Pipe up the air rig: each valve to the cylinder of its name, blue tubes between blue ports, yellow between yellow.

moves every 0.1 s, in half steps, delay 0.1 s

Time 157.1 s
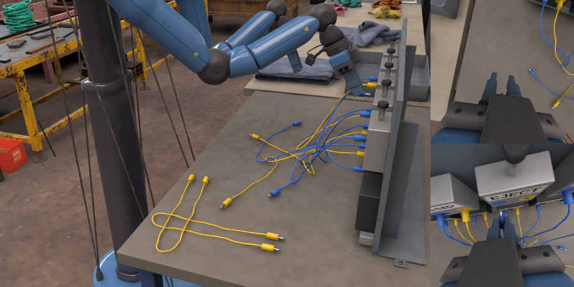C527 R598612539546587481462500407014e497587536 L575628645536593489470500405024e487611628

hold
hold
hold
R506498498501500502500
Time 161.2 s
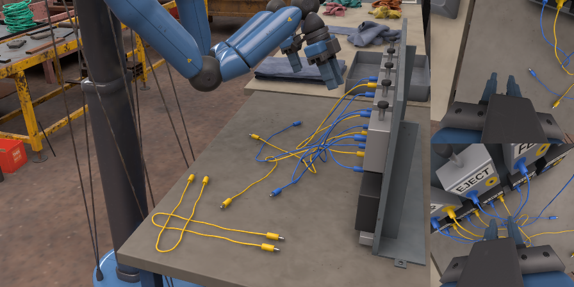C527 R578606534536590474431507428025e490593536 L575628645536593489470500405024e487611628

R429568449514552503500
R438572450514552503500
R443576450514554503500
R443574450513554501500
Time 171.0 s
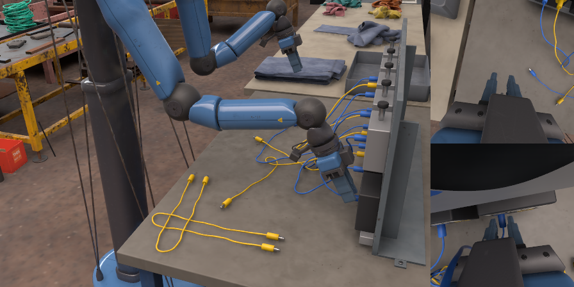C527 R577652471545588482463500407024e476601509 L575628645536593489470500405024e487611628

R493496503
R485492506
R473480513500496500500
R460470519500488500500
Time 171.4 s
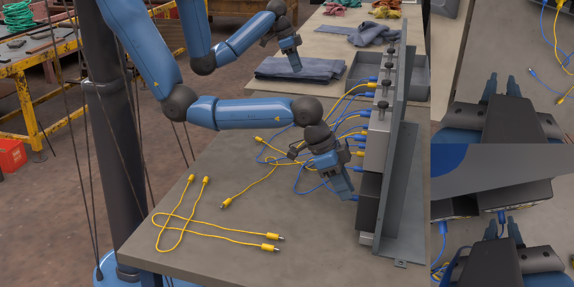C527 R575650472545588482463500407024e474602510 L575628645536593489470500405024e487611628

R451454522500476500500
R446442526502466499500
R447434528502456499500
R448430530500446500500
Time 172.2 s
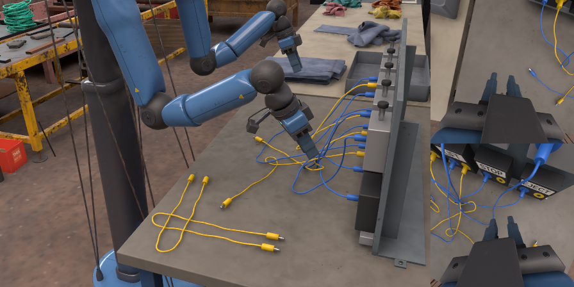C527 R552627489547587514530500405024e459608513 L575628645536593489470500405024e487611628

R481518590501442502500
R483526596501444502500
R485530595502444499500
R484532593502444499500
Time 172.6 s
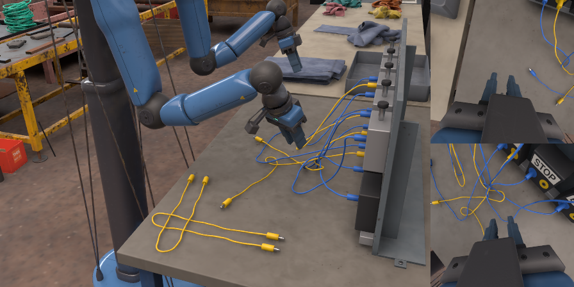C527 R549632507538587531564500423024e457609515 L575628645536593489470500405024e487611628

R482530594502446499500
R480530595500446500500
R482530594500444500500
R483528591502444499500
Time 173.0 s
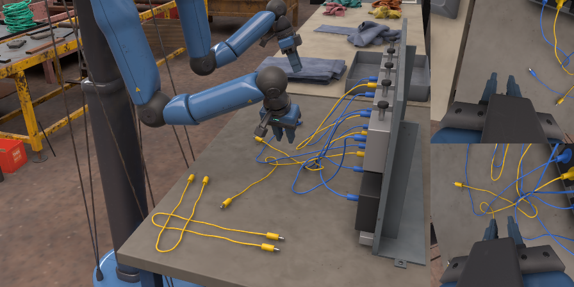C527 R545639528522587544590500457024e457609519 L575628645536593489470500405024e487611628

R481528590503446501500
R481530590501446502500
R483530589500446500500
R480528588502446499500
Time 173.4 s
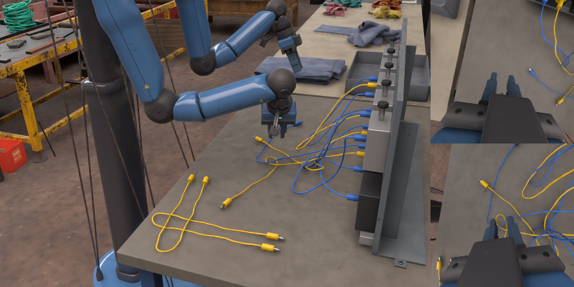C527 R541646548501587549600500498024e461608523 L575628645536593489470500405024e487611628

R480528588502444499500
R481528586500446500500
R483526580500450500500
R485522569502456499500
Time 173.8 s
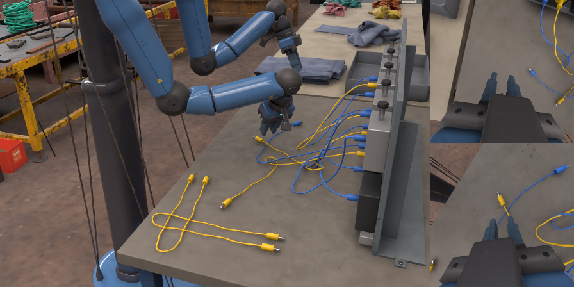C527 R537653568480587546592500540024e468606529 L575628645536593489470500405024e487611628

R489516548502470499500
R492510529500482500500
R497504514500492500500
hold
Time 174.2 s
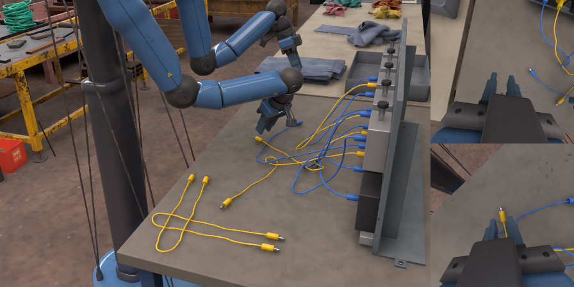C527 R534656578471587541581500558024e474603534 L575628645536593489470500405024e487611628

R500500500500500500500
hold
hold
R500506500
R498516501499498498500
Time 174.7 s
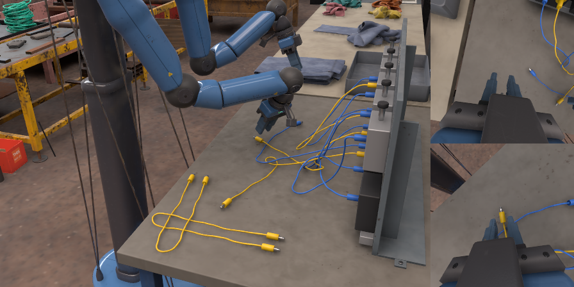C527 R534656578470586541581500559024e474603534 L575628645536593489470500405024e487611628

R495526504
R492534507497498499500
R494534507
R495528504
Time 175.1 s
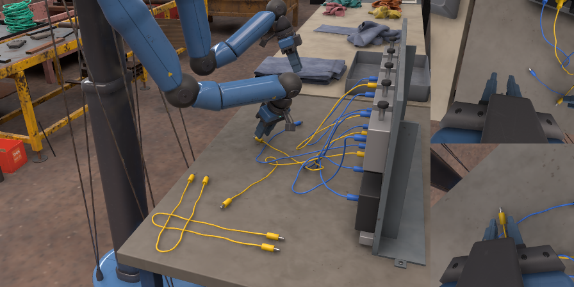C527 R534662579471587539580500560024e474603535 L575628645536593489470500405024e487611628

R495518504
R497510503499498498476
hold
R500500500500500500500
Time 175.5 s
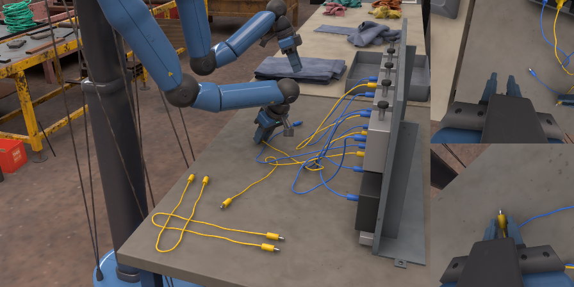C527 R533666580471588538579500561024e474603536 L575628645536593489470500405024e487611628

hold
hold
hold
hold
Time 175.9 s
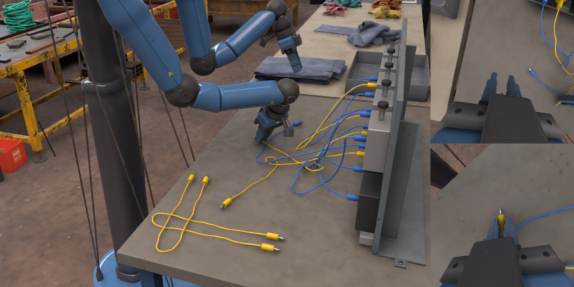C527 R533666580471588539580500560013e474603536 L575628645536593489470500405024e487611628

R501492497
R502482495500502500500
R505470487500508500500
R511460478500514500500
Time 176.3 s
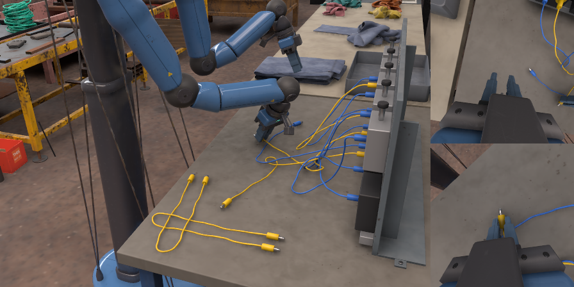C527 R533664579472588539581500559013e474603535 L575628645536593489470500405024e487611628

R519454466501528502500
R524454453501540502500
R526456446502548499500
R528456443500554500500
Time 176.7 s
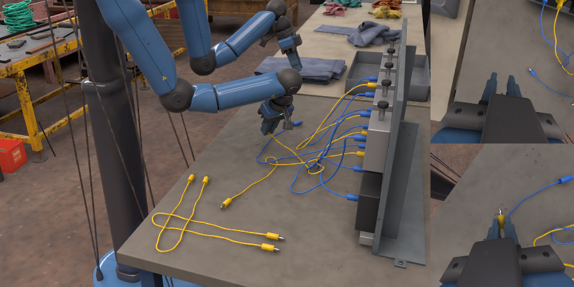C527 R538654570482587545593500538013e471605531 L575628645536593489470500405024e487611628

R530456440500556500500
R530458440500556500500
R529458438500556500500
R531458438500556500500
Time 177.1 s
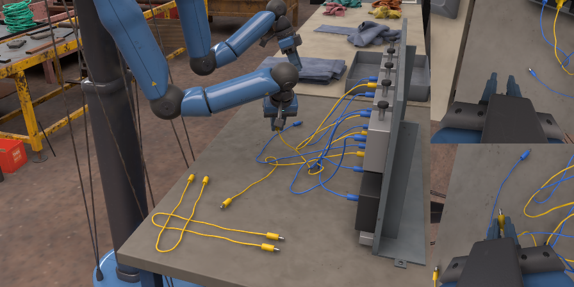C527 R544644557503587549600500495013e465607526 L575628645536593489470500405024e487611628

R530458436500556500500
R530458436500556500500
R530458436500556500500
R530458436500556500500
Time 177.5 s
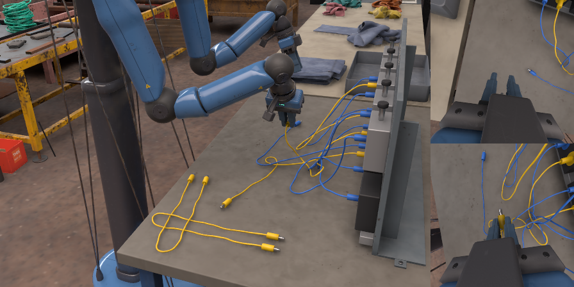C527 R551634543523587543588500453013e462608523 L575628645536593489470500405024e487611628

R527456435500556500500
R527456433500556500500
R529458434500556500500
R528458432500556500500
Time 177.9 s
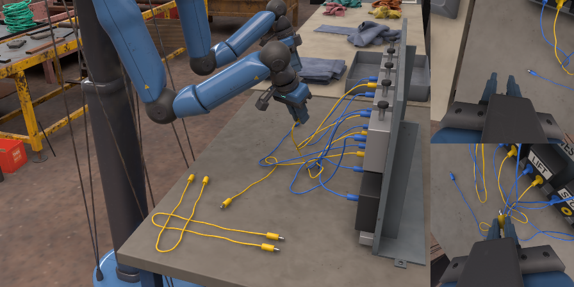C527 R557625528539587530560500420013e462608521 L575628645536593489470500405024e487611628

R526456431499556498500
R524458432500556500500
R525456434500556500500
R525458434500556500500
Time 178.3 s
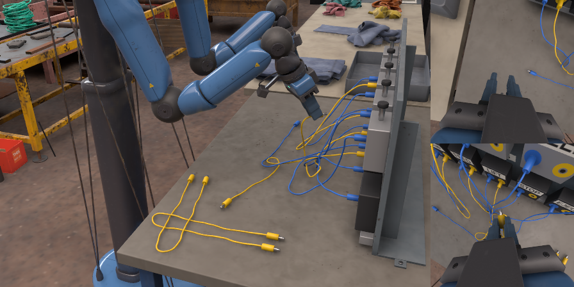C527 R563615512549587511520501402013e467606519 L575628645536593489470500405024e487611628

R525468436500556500500
R528482441498554501500
R532498452497548499500
R539510464499538498500
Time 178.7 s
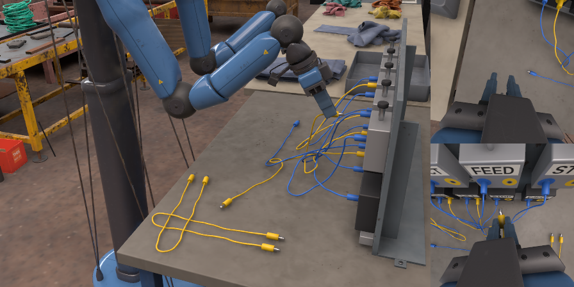C527 R570609499549587489478500402013e475603517 L575628645536593489470500405024e487611628

R540512475500524500500
R538510482500512500500
R528504489
R517500493
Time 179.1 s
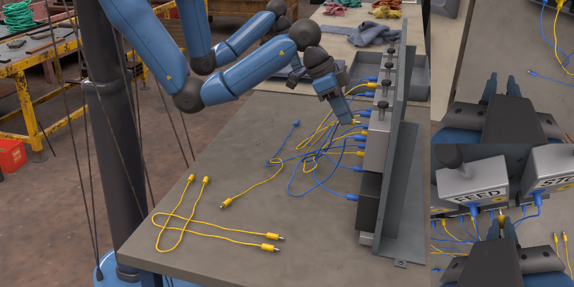C527 R579612493546587481463500407013e482599516 L575628645536593489470500405024e487611628

R507498497500500500500
hold
hold
hold
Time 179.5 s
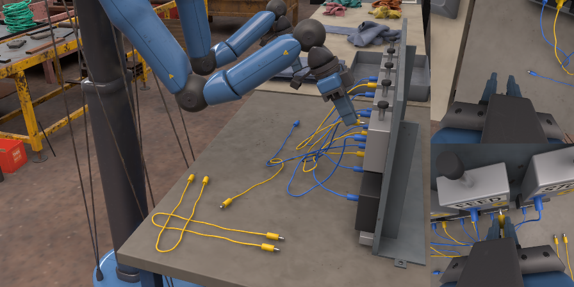C527 R580612493546587481462500407013e483598516 L575628645536593489470500405024e487611628

R503500497
R508500494
R511498495501500502500
R511498495
R511500495
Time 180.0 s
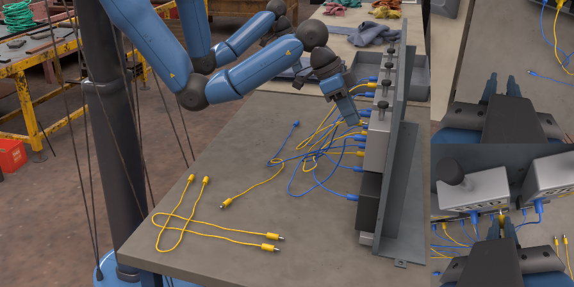C527 R581612492546587482462500407013e484597515 L575628645536593489470500405024e487611628

R511498495
R513498495
R517498493499500498500
R519498492
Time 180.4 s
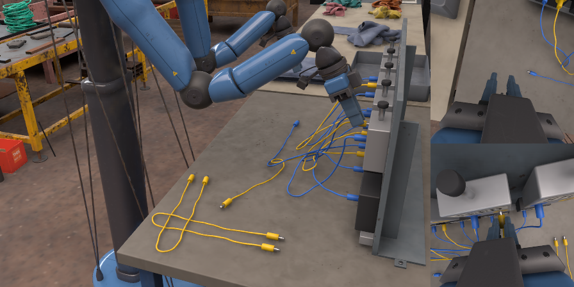C527 R584612491545587482462500407013e487596515 L575628645536593489470500405024e487611628

R522498491
R526498489
R526498489
hold
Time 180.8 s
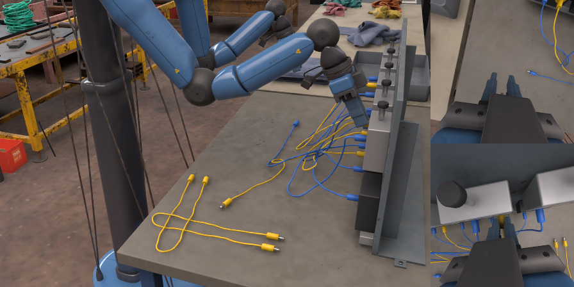C527 R586612490544588482462500407013e490593514 L574628645536592489470500405024e487611628

hold
R517498493
R509498496
R502498499
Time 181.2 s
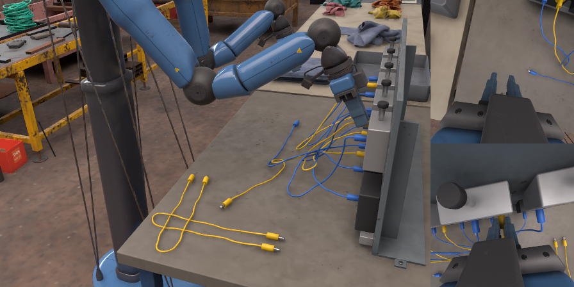C527 R586612490543588482462500407013e489593514 L574628645536592489470500405024e487611628

R496498502
hold
hold
hold
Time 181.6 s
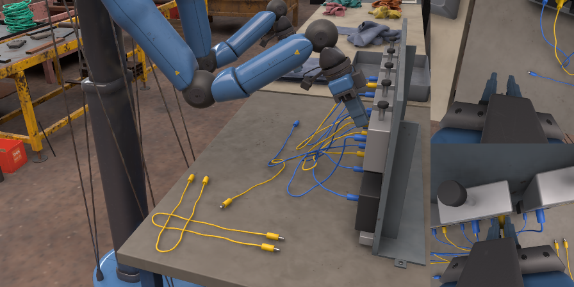C527 R586612490545587482462500407013e488595514 L575628645536593489470500405024e487611628

hold
R496498502500500500511
hold
R496498502
hold
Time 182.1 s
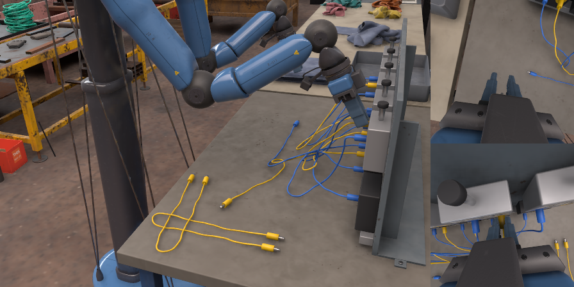C527 R586612490546587481462500407013e487595514 L575628645536593489470500405024e487611628

hold
hold
hold
R494496502
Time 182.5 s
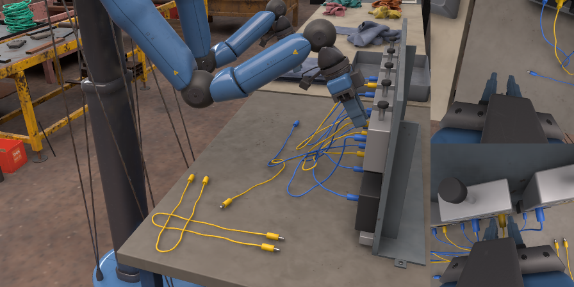C527 R585612490546587481462500407024e487595515 L575628645536593489470500405024e487611628

R483492507
R469490513500496500500
R453492517500490500500
R437506521501478502500
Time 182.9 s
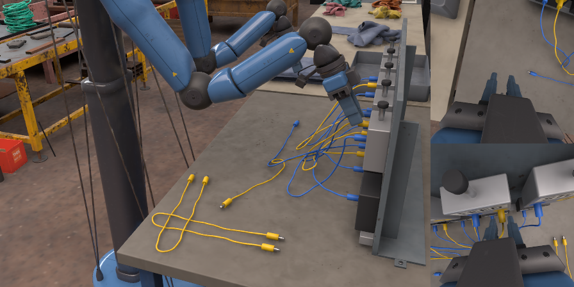C527 R580610492546587483465500407024e483598516 L575628645536593489470500405024e487611628

R427522521501468502500
R420536522501458502500
R414544522501452502500
R412548523501450502500
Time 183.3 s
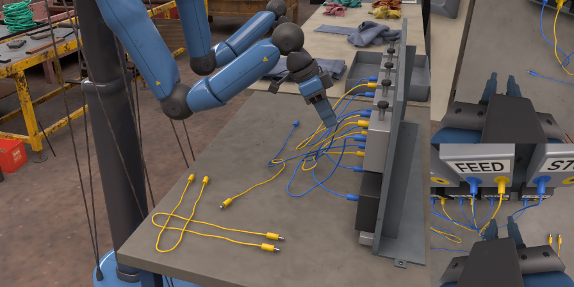C527 R566615497548587493486500401024e471605516 L575628645536593489470500405024e487611628

R413548525499450503500
R413548525499448503500
R412548523499448503500
R410548522499450503500
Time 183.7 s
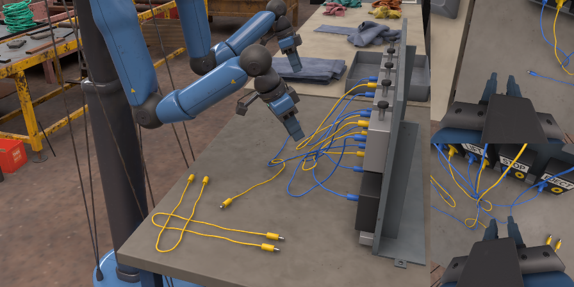C527 R546625502546588512526500403024e452610518 L575628645536593489470500405024e487611628

R410548522501450502500
R410548524501448502500
R410548522499448503500
R410548522498448501500
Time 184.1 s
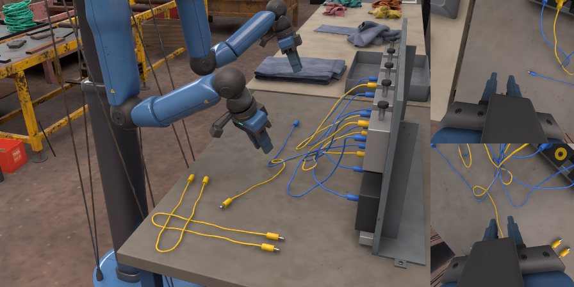C527 R526636507537588528561500421024e437612524 L575628645536593489470500405024e487611628

R410548522498448501500
R407548521496450502500
R408546518496450502500
R414542518499452503500
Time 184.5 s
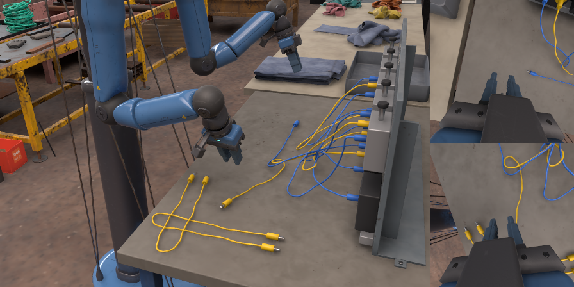C527 R503648512521589540589499454024e423611532 L575628645536593489470500405024e487611628

R426538515499458503500
R446528511498470501500
R468518507498482501500
R484508502498490501500
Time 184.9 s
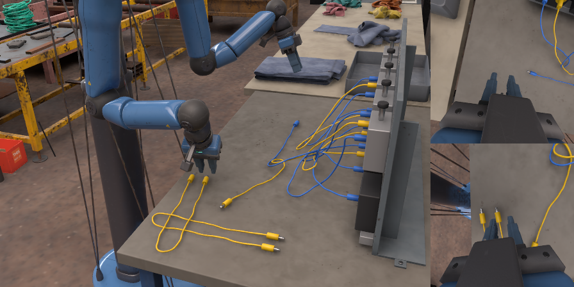C527 R489655515510590543598499479024e419610536 L575628645536593489470500405024e487611628

hold
hold
hold
R501508502502502499500
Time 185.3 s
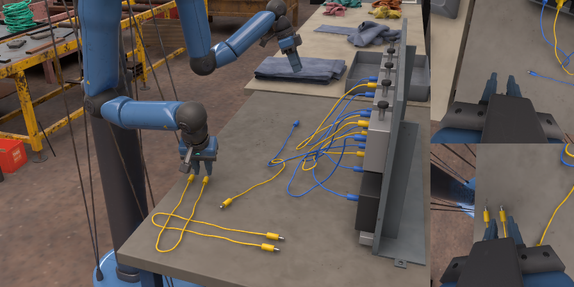C527 R487656516508590543599500483024e418610537 L575628645536593489470500405024e487611628

R502516504504502500500
R500526506506504500500
R502534506506504498500
R501534508504502498500
